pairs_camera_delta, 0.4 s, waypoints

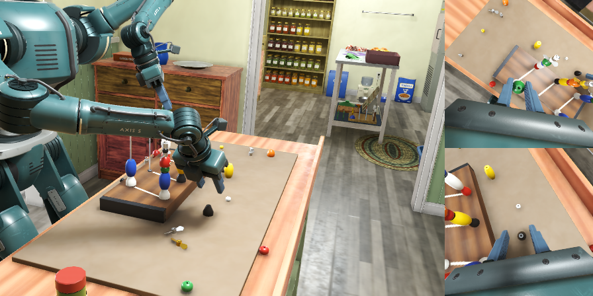R -28 87 1016, 21 62 75, 88 21 -42, 43. L -157 -124 1233, 36 86 36, 12 34 -93, 24. Base. Camera 508, 6 -94 -33

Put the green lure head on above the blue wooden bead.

R: position x=-3 y=+27 z=+8 rotation rx=+0.2 ry=-1.0 rz=-0.8 | L: position x=-1 y=-1 z=+0 rotation rx=+0.0 ry=+0.1 rz=+0.1 grip=-24 | base forward=+0 left=+0 turn_left=+0.0
